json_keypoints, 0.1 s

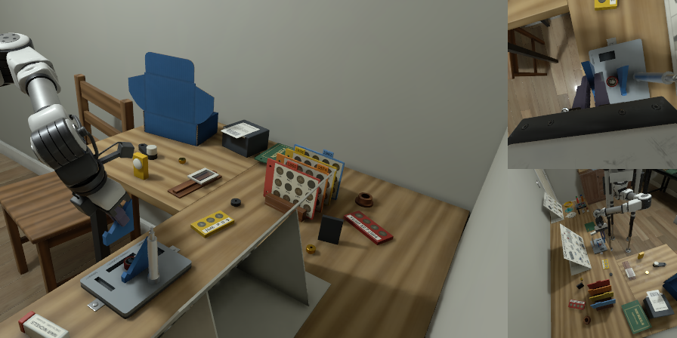R 684 -101 111, 39 22 -89, 50 -86 0, 9. Base. Camera 598 -798 606, 42 77 -48, 89 -44 9
{"arm": {"points": [637.2, -128.1, 218.3, 676.9, -88.6, 111.2, 691.4, -113.6, 111.3]}, "base": [0.0, 0.0, 0.000]}

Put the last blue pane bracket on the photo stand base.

{"arm": {"points": [634.6, -146.6, 196.4, 676.7, -111.5, 89.2, 686.7, -128.8, 89.3]}, "base": [0.1, 0.2, 0.000]}
